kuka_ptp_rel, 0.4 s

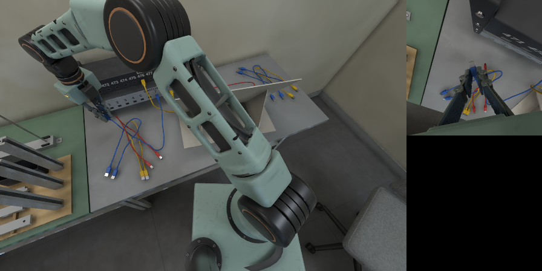R joints -45 50 24 67 -19 68 6, 356 528 882, -1 0 -100, 89 -45 -1, 13. Torso joints 287. Base. Camera -14 137 1405, 49 1 -87, 3 -100 0

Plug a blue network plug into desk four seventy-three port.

PTP_REL {A1 2.23, A2 -4.12, A3 -4.53, A4 0.10, A5 4.58, A6 2.08, A7 15.77}
GRIP(0.1)
